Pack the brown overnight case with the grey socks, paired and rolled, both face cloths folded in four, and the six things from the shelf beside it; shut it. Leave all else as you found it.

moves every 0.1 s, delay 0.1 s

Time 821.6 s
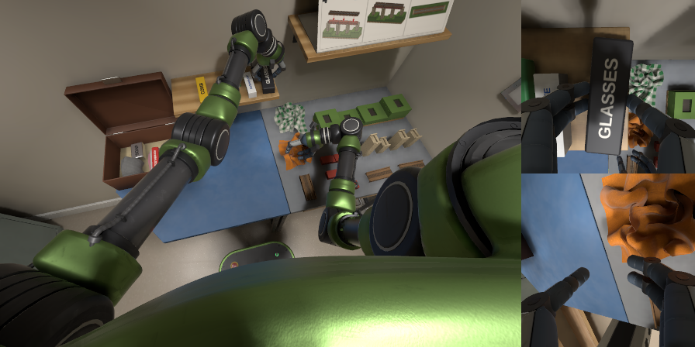C566 R535695360450587501587550498047t500468645i512531647m488531647e555653275 L506645416493595530599504513042t500529645i512471646m488471646e467600314

L497466491
L490473487500499500500
L480482484
L466490479500498499500
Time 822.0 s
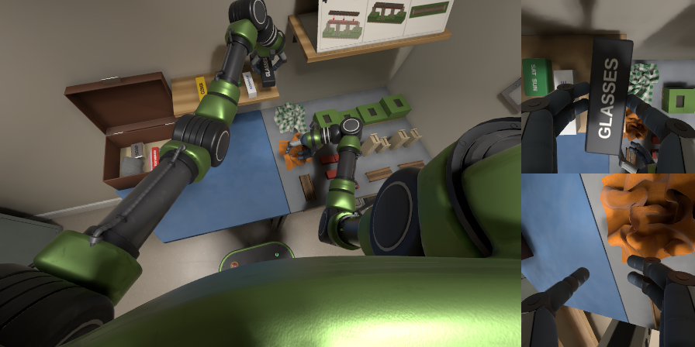C566 R535695360450587501587550498047t500468645i512531647m488531647e555653275 L505635414493595530599503513042t500529645i512471646m488471646e467601314

L455494476
L445495473500498499500
L442496472
L442497472500498500500
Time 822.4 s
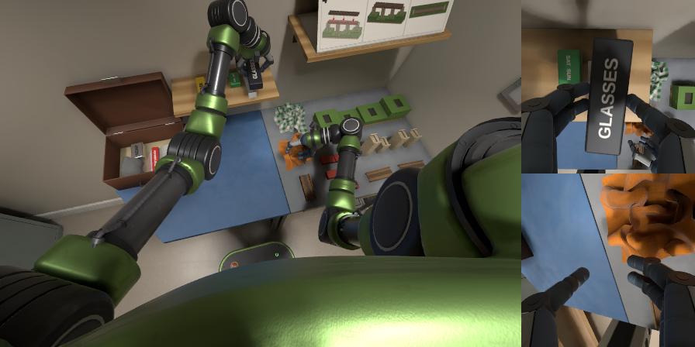C566 R535695360450587501587550498047t500468645i512531647m488531647e554653275 L492632407493595530599502515042t500529645i512471646m488471646e460612309

L445499474
L448500475
L450501476500499500500
L451502476
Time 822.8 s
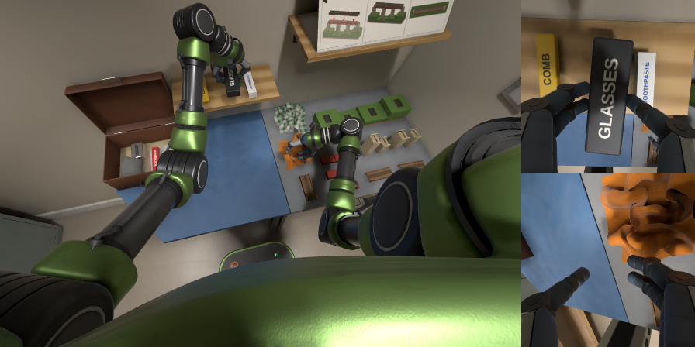C566 R535695360450587501587550498047t500468645i512531647m488531647e555653275 L473632398493595531599502517042t500529645i512471646m488471646e451622304

L450503476500499499500
L451505477
L451506477499498500500
L452507477
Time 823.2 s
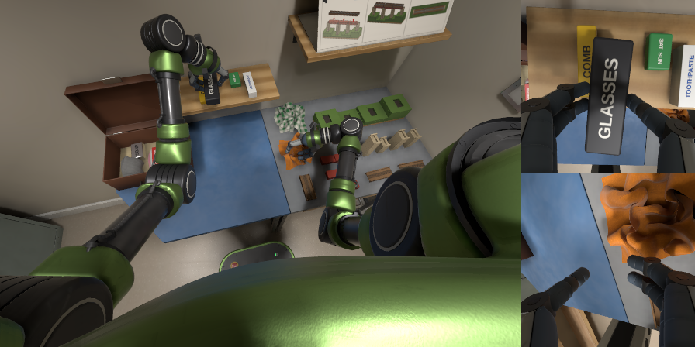C566 R535695360450587501587550498047t500468645i512531647m488531647e555653275 L456633391493595531598501518042t500529645i512471646m488471646e443628298

L452507477
L453508477500499500500
L454509477
L454512477500498499500
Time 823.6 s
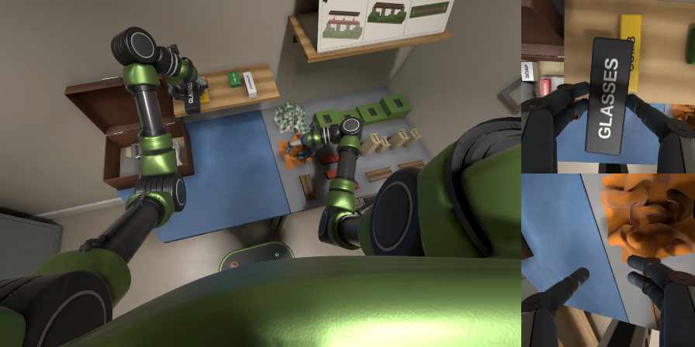C566 R535695360450587501587550498047t500468645i512531647m488531647e555653276 L440636383493595530598501519042t500529645i512471646m488471646e435632293

L453515476
L452520476
L453524476500499500500
L457527477500498500500
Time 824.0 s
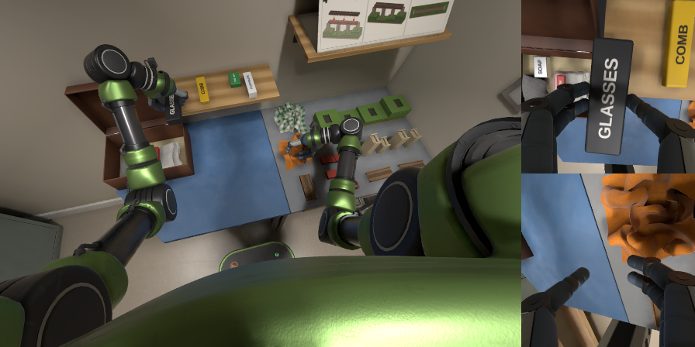C566 R537694361450587501587550498047t500468645i512531647m488531647e557652277 L425640377493595530598500521042t500529645i512471646m488471646e430636287

L461529479
L468532482
L474535484500499500500
L480540486
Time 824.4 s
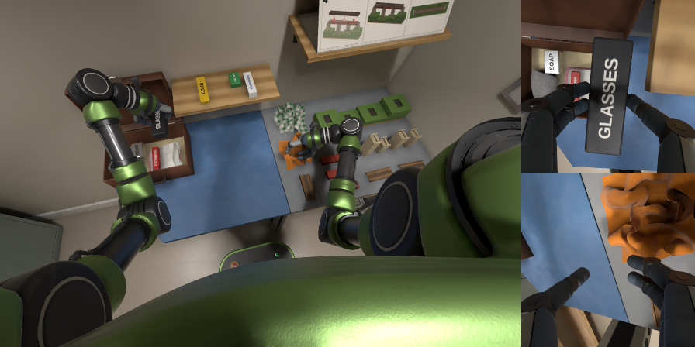C566 R537694362450587501587550498047t500468645i512531647m488531647e557652277 L411650370493595530597500523042t500529645i512471646m488471646e426640279

L484545488
L487549489
L490552491
L493553493
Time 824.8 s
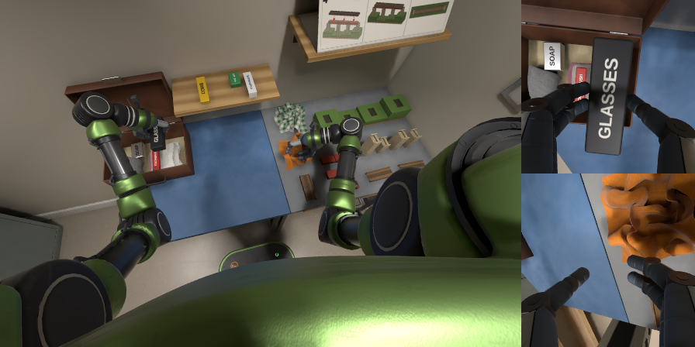C566 R537694362450587501587550498047t500468645i512531647m488531647e557652277 L405665366493595530597500523042t500529645i512471646m488471646e426644272

L496552495
L499549497
L501545498
L501538498
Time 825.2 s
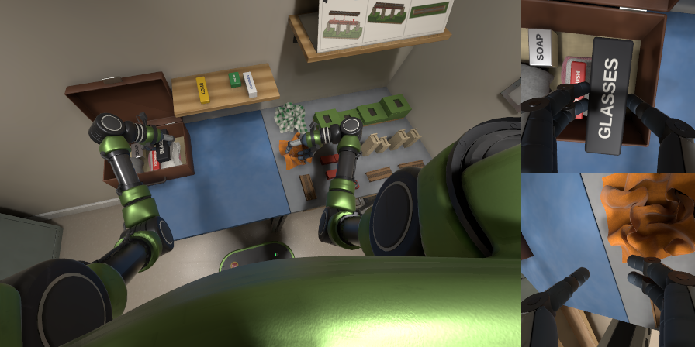C566 R537694362450587501587550498047t500468645i512531647m488531647e557652277 L403684364493595530597500523042t500529645i512471646m488471646e428646267

L501529499
L501517499
hold
hold
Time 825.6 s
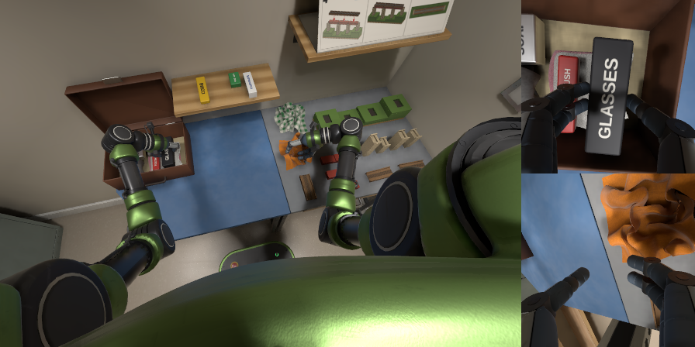C566 R537694362450587501587550498047t500468645i512531647m488531647e557652277 L403695364493595530597500523042t500529645i512471646m488471646e429647266

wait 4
L501499499
hold
hold
L500500499
L500503499
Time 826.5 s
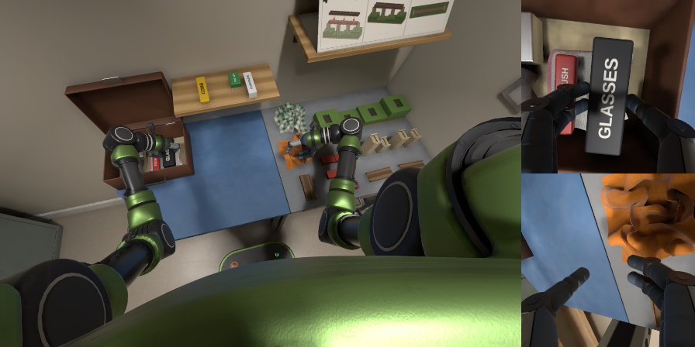C566 R537694362450587501587550498047t500468645i512531647m488531647e557652277 L404695364493595530597500523042t500529645i512471646m488471646e429647266

L500505499
L500506499
L500506499
L500506499
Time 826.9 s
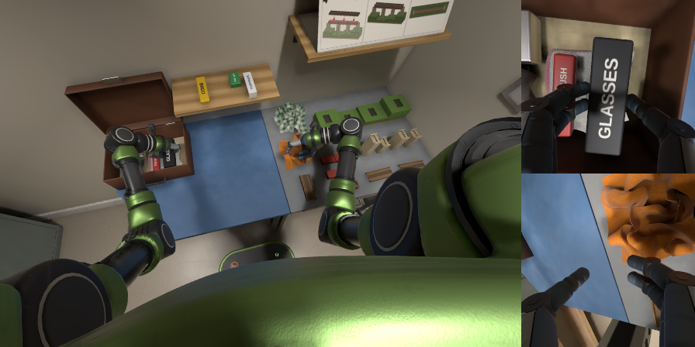C566 R537694362450587501587550498047t500468645i512531647m488531647e557652277 L403697364493595530597500524042t500529645i512471646m488471646e429647266

L500505499
L500505499
L500506499
L500506499
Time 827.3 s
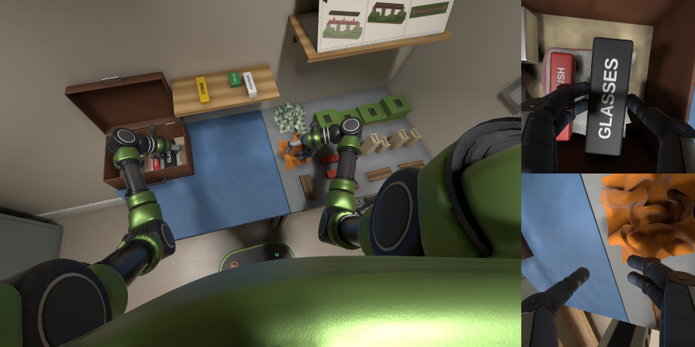C566 R537694362450587501587550498047t500468645i512531647m488531647e557652277 L403699364493595530597500523042t500529645i512471646m488471646e429647266

L501506499
L501506499
L500507499
L500507498
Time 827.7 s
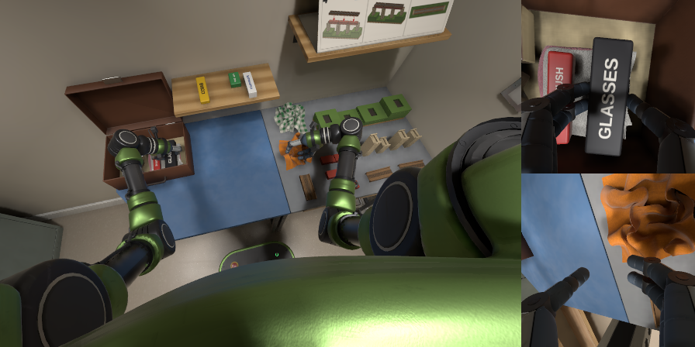C566 R537694362450587501587550498047t500468645i512531647m488531647e557652277 L404701364492595530597500523041t500529645i512471646m488471646e429647266

L500497499
hold
hold
hold
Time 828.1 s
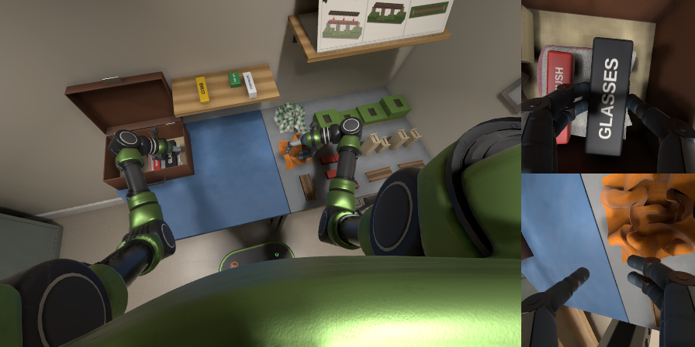C566 R536694362450587501587550498047t500468645i512531647m488531647e556652277 L404701365492595530597500523041t500529645i512471646m488471646e429647266

hold
hold
Lt500495499i500504499m500504499
Lt500499500i500501500m500501500
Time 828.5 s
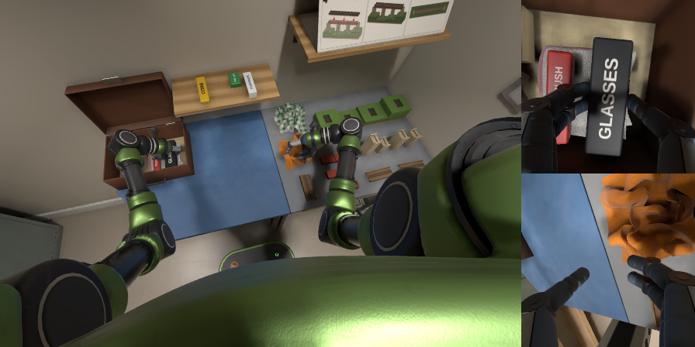C566 R537694362450587501587550498047t500468645i512531647m488531647e557652277 L404701364492595530597500523041t500529645i512471646m488471646e429647266

Lt500502500i500498500m500498500
Lt500503500i500497500m500497500
L500500499t500503500i500496500m500496500
Li500498500
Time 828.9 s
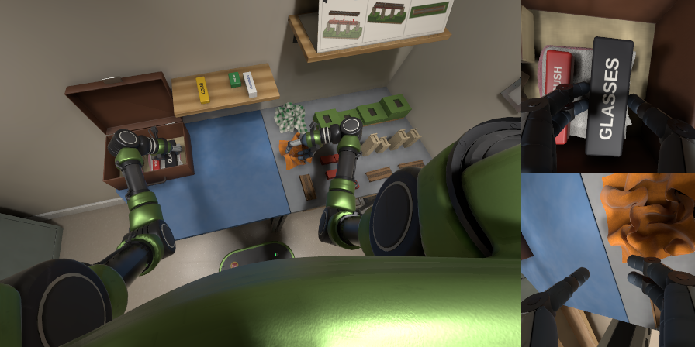C566 R537694362450587501587550498047t500468645i512531647m488531647e557652277 L404701364492595530597500523046t500532645i512469646m488469646e429647266

hold
hold
L500495499
L500488499
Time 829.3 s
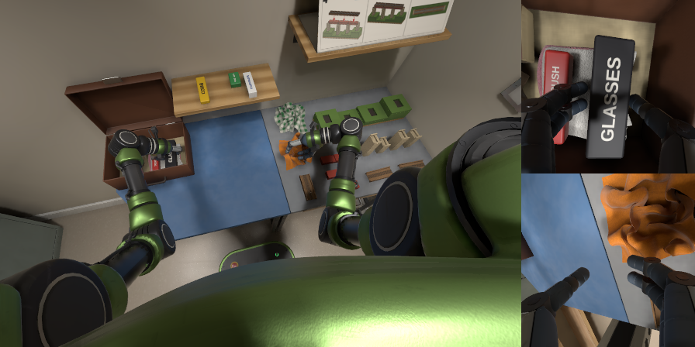C566 R537694362450587501587550498047t500468645i512531647m488531647e557652277 L404701364492595530597500523049t500533645i512467646m488467646e429647266

L499475499
L499460499
L500459499
L500472499t500501500i500499500
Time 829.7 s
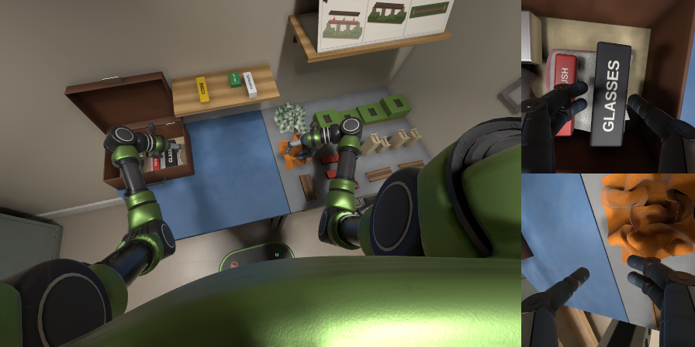C566 R537694362450587501587550498047t500468645i512531647m488531647e557652277 L403694364493595530597500523050t500534645i512467646m488467646e429647266

hold
hold
Lt500501500
hold
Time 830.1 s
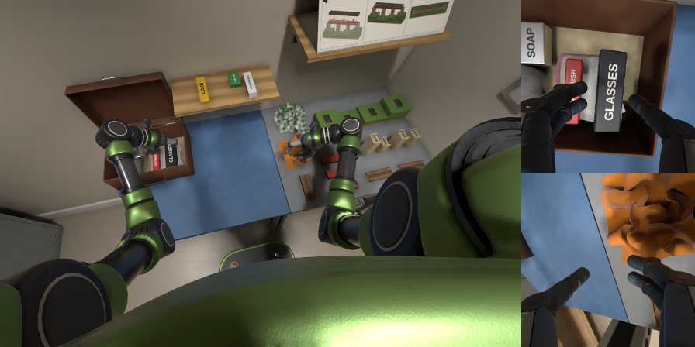C566 R536694362450587501587550498047t500468645i512531647m488531647e557652277 L403687364492595530597500523051t500534645i512467646m488467646e428646266

L500498499
L500490499
L501479499
L502466500499500499500
L503456500t500499500
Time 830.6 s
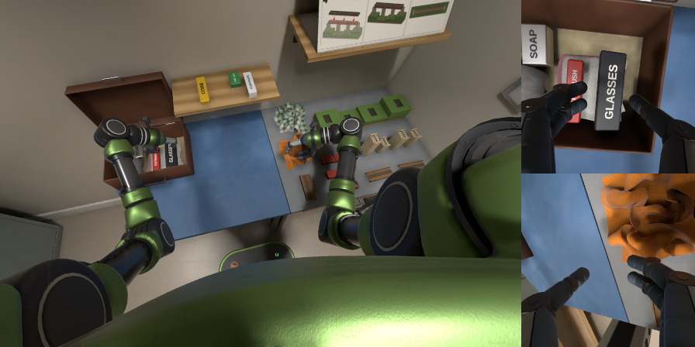C566 R537694362450587501587550498047t500468645i512531647m488531647e557652277 L403685364493595530597500523051t500535645i512467646m488467646e428646267

L504449501
L506447501499500500500
L508445503499500500500t500496500i500503500m500503500
L512446505498500499500t500500501i500500501m500500501
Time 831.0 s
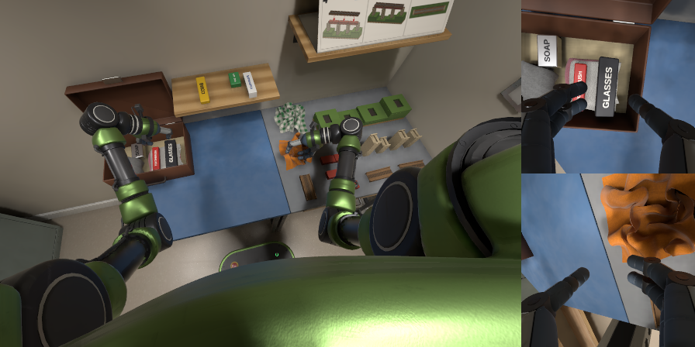C566 R537694362450587501587550498047t500468645i512531647m488531647e557652277 L405669365493595529597500523051t500534645i512467646m488467646e427644271

L518445510498499499500t500497500i500503500m500503500
L525446515498499499500t500501500i500500501m500500501
L531449520i500501500
L535456523498500499500
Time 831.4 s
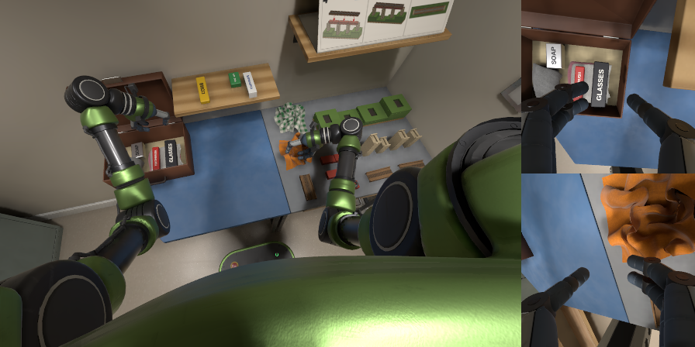C566 R537694362451587501587550498047t500468645i512531647m488531647e557652277 L410650368494596527597500524047t500532645i512468647m488468647e426640279

L537467526497500499500
L538477529496500499500
L540485533495500498500m500501499
L541489537493499498500
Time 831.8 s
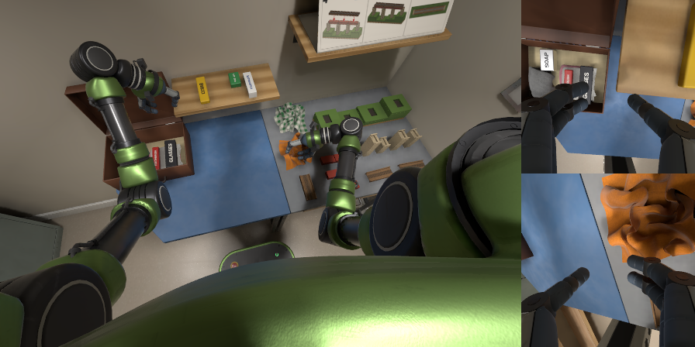C566 R537694362451587501587550498047t500468645i512531647m488531647e557652277 L422638377494597524597500524048t500533645i512468647m488468647e428633291

L542492541493499498500
L541495542493499498500t500499500i500501500m500501500
L537500539493500498500m500500501
L532505534493500498500
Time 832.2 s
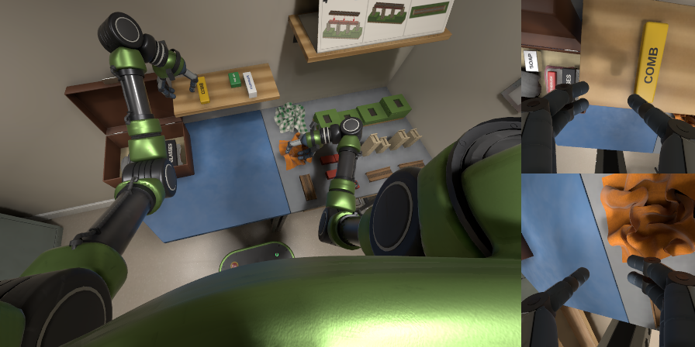C566 R537694362451587501587549498047t500468645i512531647m488531647e557652277 L437635391496599515597500525048t500533645i512468647m488469646e434622303

L524511527495500498500
L517514520496500499500
L509511511m500500499
hold
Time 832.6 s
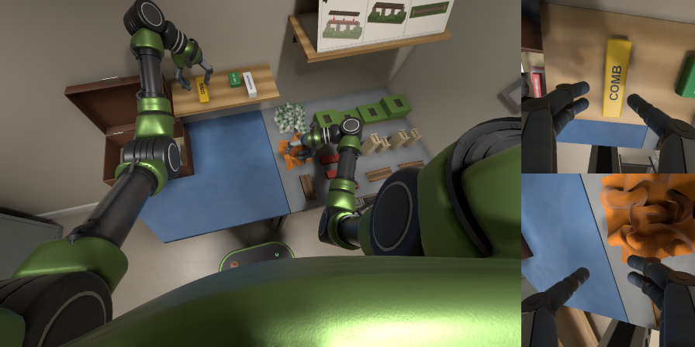C566 R535695360450587501587550498047t500468645i512531647m488531647e555653275 L445639400498600507597500525047t500532645i512469647m488469647e436613310

L501502500
hold
hold
hold
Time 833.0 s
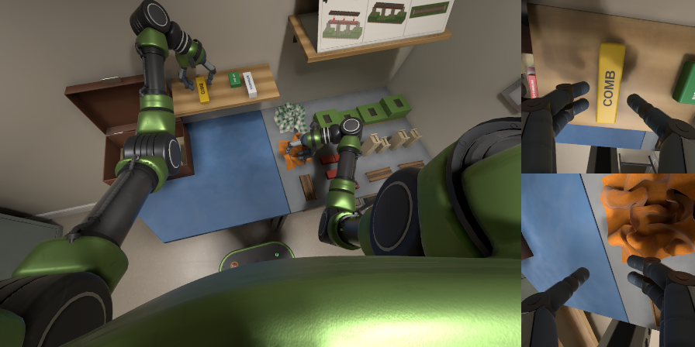C566 R535695360450587501587550498047t500468645i512531647m488531647e555653275 L446641402498600507597500525047t500532645i512469647m488469646e437612311

hold
hold
L499499498
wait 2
L499502499m500501500
L499506499499500500500
L499509500
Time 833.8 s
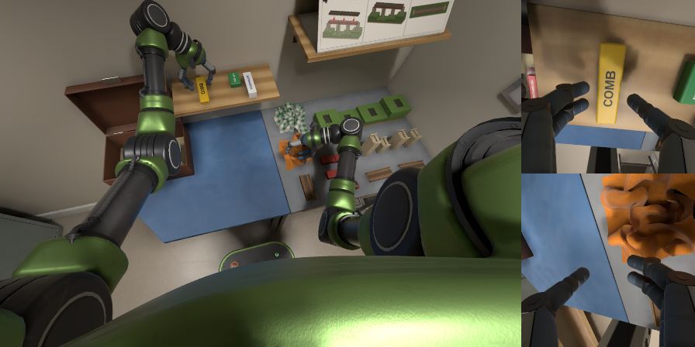C566 R535695360450587501587550498047t500468645i512531647m488531647e555653275 L446641402498600507597500525046t500532645i512469647m488469646e436612311

L499509500499500501500i500501500
L499509500t500496499i500504499m500502500
L499508499t500498500i500501500m500501500
L499509499t500497500i500503500m500502500
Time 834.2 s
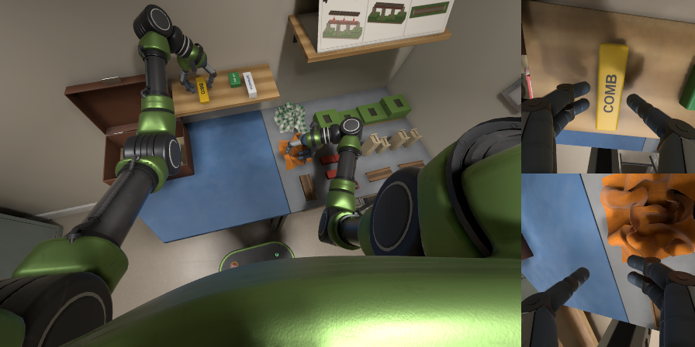C566 R535695360450587501587550498047t500468645i512531647m488531647e555653275 L446645402498600505597501525043t500531645i512471646m488470646e437612311

L499508499t500500501i500499500m500500501
L500506499
Lt500501500i500499500
hold
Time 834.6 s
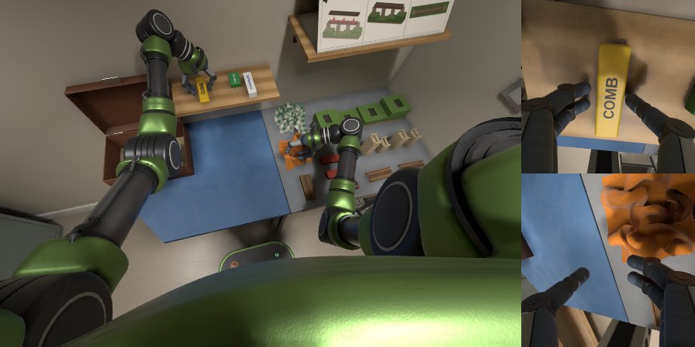C566 R535695360450587501587550498047t500468645i512531647m488531647e555653275 L446648402497600505597501525043t500530646i512471646m488470647e437613311

Lm500500499
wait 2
Lt500492500i500508500m500509500
Lt500498500i500501500m500501500
Lt500495499i500504499m500504499
Lt500495500i500505500m500505500
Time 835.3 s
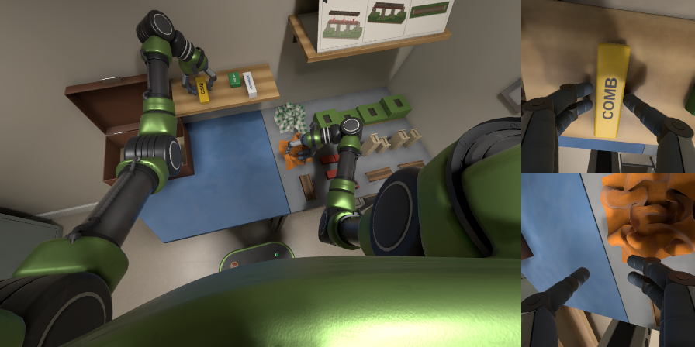C566 R535695360450587501587550498047t500468645i512531647m488531647e555653275 L446648402497600506597501525035t500526645i512474647m488475646e437613311

Lt500496500i500505500m500504500
Lt500499501m500504501
Lt500498499i500501499m500500499
Lt500494498i500503499m500503499
Lt500491497i500505498m500505498
